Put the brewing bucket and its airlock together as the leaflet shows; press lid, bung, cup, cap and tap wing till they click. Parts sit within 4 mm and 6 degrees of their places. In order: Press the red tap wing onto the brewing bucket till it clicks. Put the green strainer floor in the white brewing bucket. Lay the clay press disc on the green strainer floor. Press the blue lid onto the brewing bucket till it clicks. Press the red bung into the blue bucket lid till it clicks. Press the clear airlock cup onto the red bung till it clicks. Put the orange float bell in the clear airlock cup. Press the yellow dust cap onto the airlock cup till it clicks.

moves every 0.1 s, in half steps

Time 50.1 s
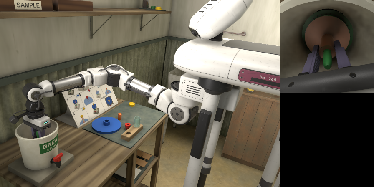C524 R403654447500600500413500549030e477590499

hold
hold
hold
hold
R500486500
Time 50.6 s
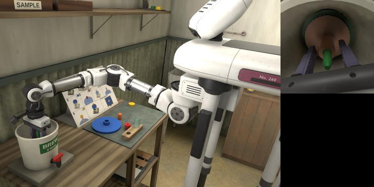C524 R403654447500600500413500549048e477590499

R500462500
R500436500
R500416500
R500418500
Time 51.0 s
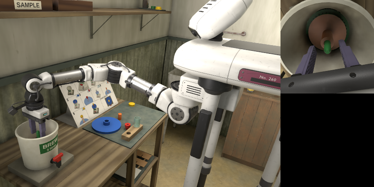C524 R403644448500600500413500549048e478584498

R500438500
R500464500
hold
R500498500
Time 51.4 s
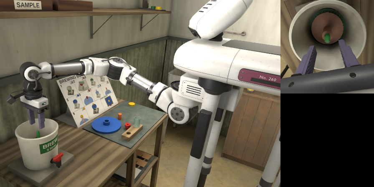C524 R403633447500600500413500549048e478580497

hold
hold
R505482507
R512466517
R529466544e533474536
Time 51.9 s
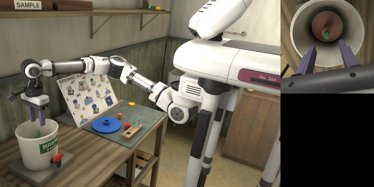C524 R404629449500600500413500549048e479579498

R548480569e551474561
R559492583
R562504585500500500516
R561512587
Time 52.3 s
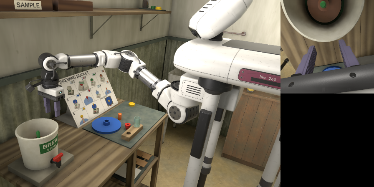C524 R415627465499600500413499549048e492575513

R561516587
R561520584
R561524584
R559526583
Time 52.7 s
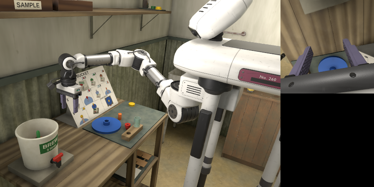C524 R429631484499600500413499549064e508576527

R559528583
R559530583
R558532585
R558534582
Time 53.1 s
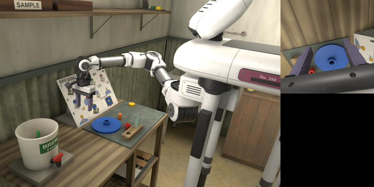C524 R441638502499600500413500549064e525579536

R557538579
R556540580
R556544580
R554548576
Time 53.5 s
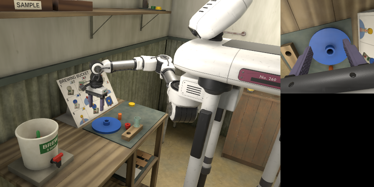C524 R453646519500600500413500549064e541584542

R552552572
R544560563
R536564551
R520556529
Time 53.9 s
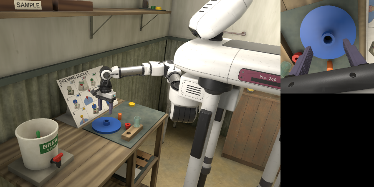C524 R463659533500600500413500549064e552591544

R507542511
R502522501
R500508500
hold
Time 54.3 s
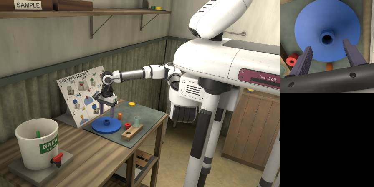C524 R464665535500600500413500549064e553594545

hold
R500520500
R500540500
R502552501
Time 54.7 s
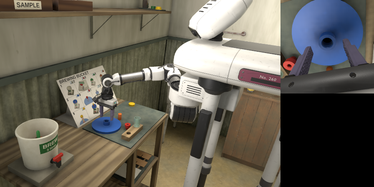C524 R464669535500600500413500549064e552596545

R502552501
R500540500
R500526500500500500460
R500512500500500500460
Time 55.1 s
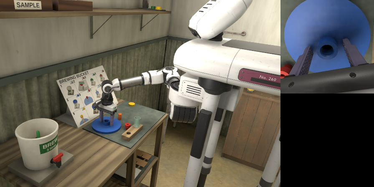C524 R464678535500600500413500549064e552600545

R500506500500500500460
hold
hold
R500498500500500500460
